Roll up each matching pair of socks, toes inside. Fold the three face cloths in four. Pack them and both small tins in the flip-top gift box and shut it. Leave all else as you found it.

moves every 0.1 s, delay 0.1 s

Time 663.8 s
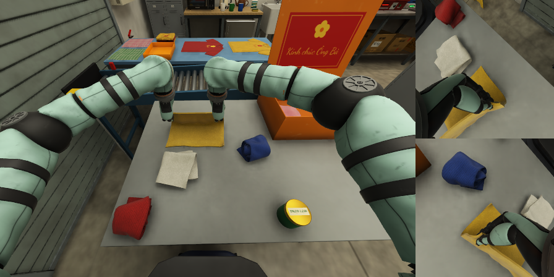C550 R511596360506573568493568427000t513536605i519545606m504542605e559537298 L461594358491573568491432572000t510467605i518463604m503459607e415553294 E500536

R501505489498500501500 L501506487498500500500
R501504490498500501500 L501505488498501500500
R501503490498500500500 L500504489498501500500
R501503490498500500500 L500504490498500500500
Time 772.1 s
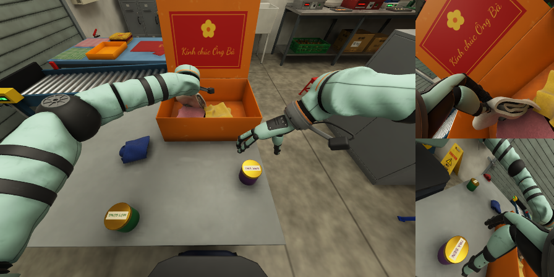C550 R534580304500600500401500510081t513489603i518589604m503590605e617525264 L483587388496594534511534406000t504469604i518461605m503453608e433546299 E500536

L499501489494500499500
L499502489494500499500
L499502490494500500500
L499502490494500500500
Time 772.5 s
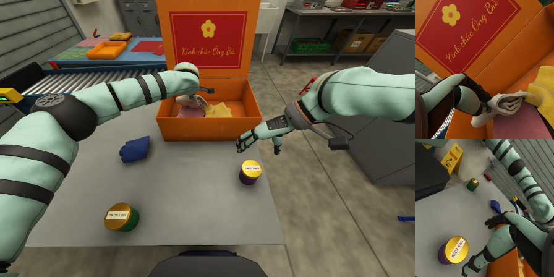C550 R534580304500600500401500510081t513489603i518589604m503590605e617525264 L483589384497597526511526404000t504470604i518461604m503453607e431546299 E500536

L499502490495500499500
L499503491495500499500
L499503491495500499500
L499503492496500500500
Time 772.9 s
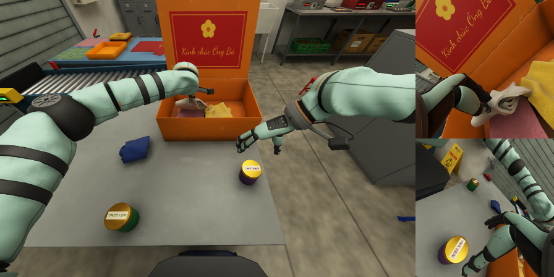C550 R534580304500600500401500510081t513489603i518589604m503590605e617525264 L483591380498598518511518402000t504470604i518461604m503453607e430546298 E500536

L499504492496500500500
L499505492495500499500
L499505492496500499500
L499505492496500500500
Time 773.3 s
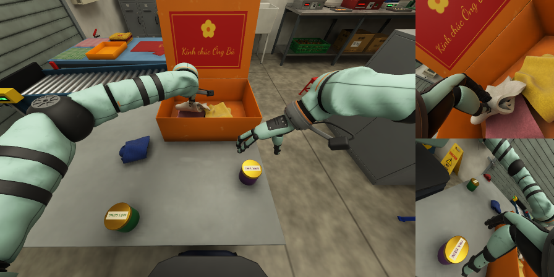C550 R534580304500600500401500510081t513489603i518589604m503590605e617525264 L483593377499599511511511401000t504470604i518461604m503453607e429547298 E500536

L499505492496500500500
L500505493496500499500i497524485
L499505493496500499500
L499505493496500500500
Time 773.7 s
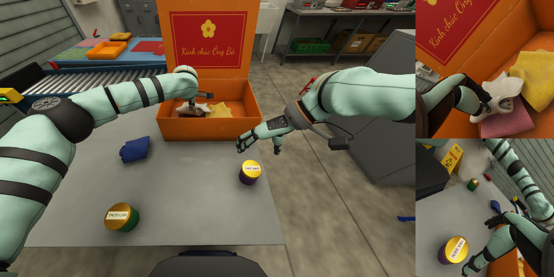C550 R534580304500600500401500510081t513489603i518589604m503590605e617525264 L483596374499600506511506401000t504470604i518461604m503453607e429548298 E500536

L499506493496500500500e503501500
L499507493496501499500e503501501
L500507493496501499500
L499506494496500500500
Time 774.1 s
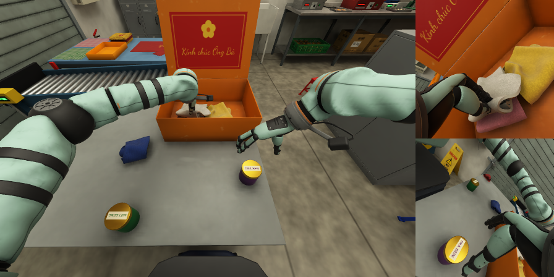C550 R534580304500600500401500510081t513489603i518589604m503590605e617525264 L483600371500600500511500401000t504470604i518462604m503454607e428548298 E500536

L499506495496500500500
L500505495497500499500
L499503496498500499500
Lt515457474
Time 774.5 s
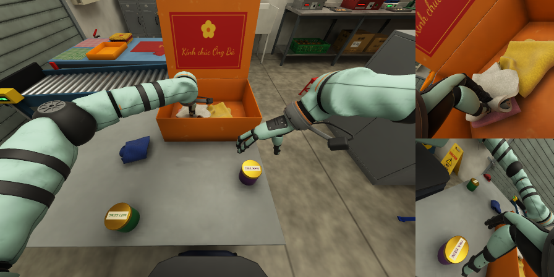C550 R534580304500600500401500510081t513489603i518589604m503590605e617525264 L483604369500600494511494401000t504470604i517462604m503454607e429550298 E500536

L499499498
Lt515457475
hold
Lt514458476i497523485m501518490
Lt512470487i499511493m500509494
L500497499t509498499i500486502m500490498
L500496499t509519500i500472501m500477498
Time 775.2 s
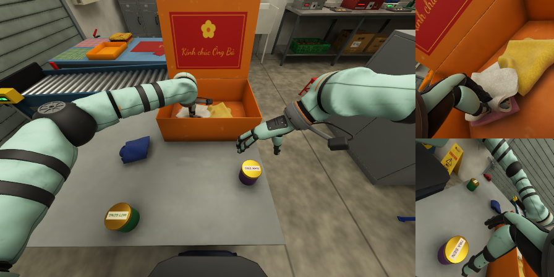C550 R534580304500600500401500510081t513489603i518589604m503590605e617525264 L483604369501600493511493401000t503470604i517461604m503454607e429550298 E500536

Lt510524500i501470500m501479499
Lt507524499i500477498m501484499
Lt502510500i500491499m500494500
Lt500502500i500499500
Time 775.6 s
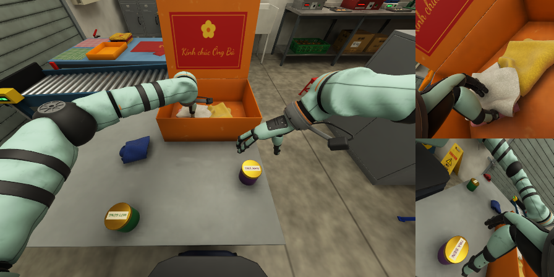C550 R534580304500600500401500510081t513489603i518589604m503590605e617525264 L483604369501600493511493401047t513490604i518430605m504431605e429550298 E500536

L499497499
hold
hold
hold
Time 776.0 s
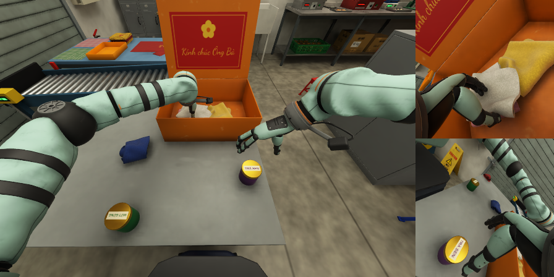C550 R534580304500600500401500510081t513489603i518589604m503590605e617525264 L483603369501600493511493401051t513492604i518429605m503429605e429550298 E500536

hold
L499498499
hold
hold
hold
L499498499
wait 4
L501496498499500500500t500505500i500495500m500495500
L503494497498500500500t500511500i500489500m500490500
L504492496497500500500t500515500i500485500m500485500
L505492496496500500500t500513499i500490500m500487500
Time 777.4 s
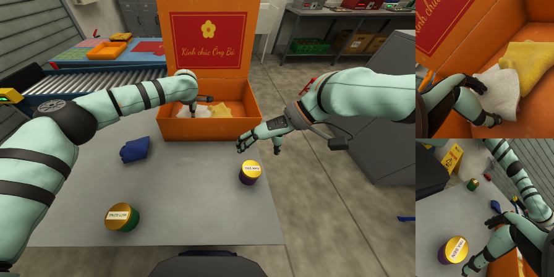C550 R534580304500600500401500510081t513489603i518589604m503590605e617525264 L483602369501600492511492401056t513495604i518426605m503426605e430549298 E500536

L506493496497500499500i500494499
L505494496497500499500
L505496496
L506498496498500500500
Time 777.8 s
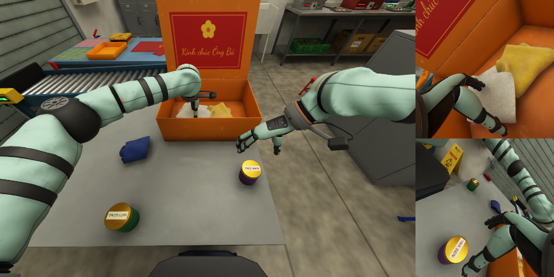C550 R534580304500600500401500510081t513489603i518589604m503590605e617525264 L486600367501599486511486402081t513509604i518413605m503412606e432548299 E500536

L507498496
L507498496499500500500
L506498496
L505498497499500500500
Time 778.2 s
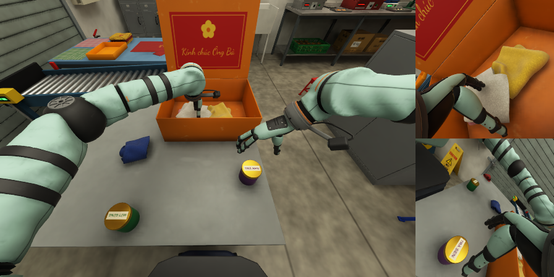C550 R534580304500600500401500510081t513489603i518589604m503590605e617525264 L489600366501599484511484402081t513510603i518413605m503411606e435547299 E500536

L503499497
L502499498
L501500498
L500502498
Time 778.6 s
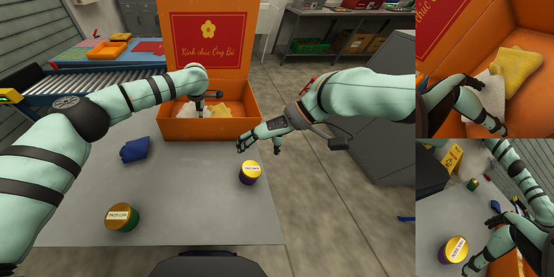C550 R534580304500600500401500510081t513489603i518589604m503590605e617525264 L491600366501599483511483402081t513510603i518413605m503411606e437548299 E500536

L500504498
L500505499
L499505499
L499503499
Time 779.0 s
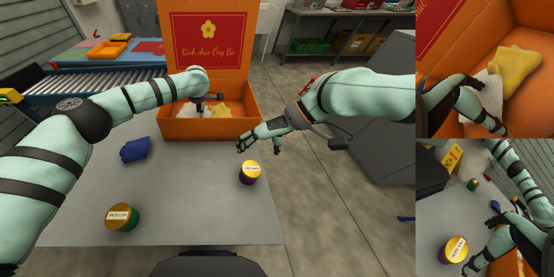C550 R534580304500600500401500510081t513489603i518589604m503590605e617525264 L492602366501599483511483402081t513510603i518413605m503411606e438549299 E500536

hold
L499499498
hold
hold
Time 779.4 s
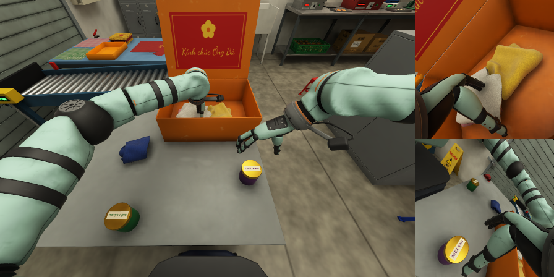C550 R534580304500600500401500510081t513489603i518589604m503590605e617525264 L492603366501599483511483402081t513510603i518413605m503411605e438550299 E500536

L499499499
L499500500
L498500501
L498499501
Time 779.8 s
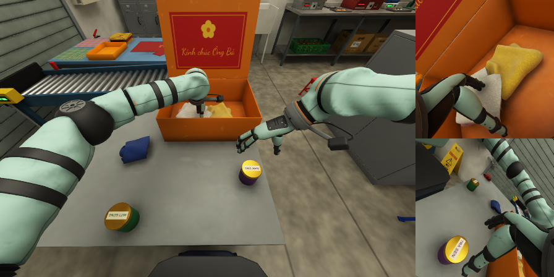C550 R534580304500600500401500510081t513489603i518589604m503590605e617525264 L492604366501599483511483402081t513510603i518413605m503411605e438550299 E500536

L498499501
L497499503
L497499504
L497498505
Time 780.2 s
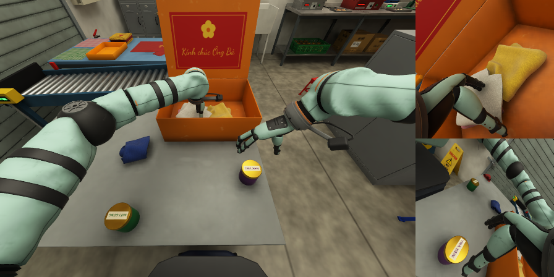C550 R534580304500600500401500510081t513489603i518589604m503590605e617525264 L491604368501599483511483402081t513510603i518413605m503412606e439550299 E500536

L496498505m500499499
L496499505
L497499504
L498498502
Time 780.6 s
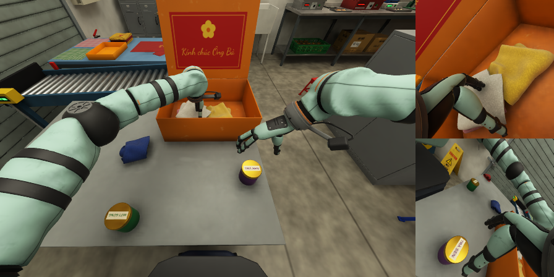C550 R534580304500600500401500510081t513489603i518589604m503590605e617525264 L490604370501599483511483402081t513510603i518413605m503412605e440551299 E500536

L498498500
hold
hold
L499499501m500498500
L499499503
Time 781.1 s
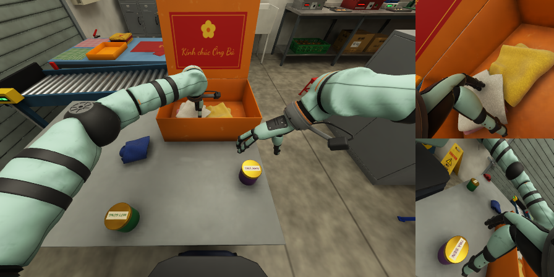C550 R534580304500600500401500510081t513489603i518589604m503590605e617525264 L490604371501599483511483402081t513510603i518413605m503412605e441551299 E500536

L499499504501500500500m500498501
L499498504
L499498505501500500500
L499499505502500500500
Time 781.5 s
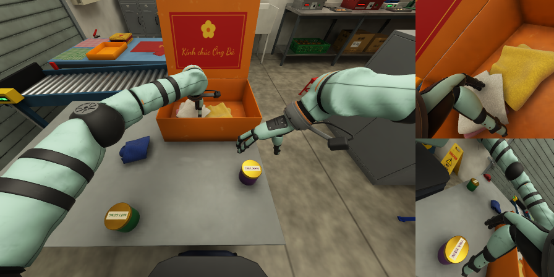C550 R534580304500600500401500510081t513489603i518589604m503590605e617525264 L490604373501599484511484402081t513510603i518413605m503411606e444551299 E500536

L499499505
L499499505m500500499
L499499503501500500500
L499498501
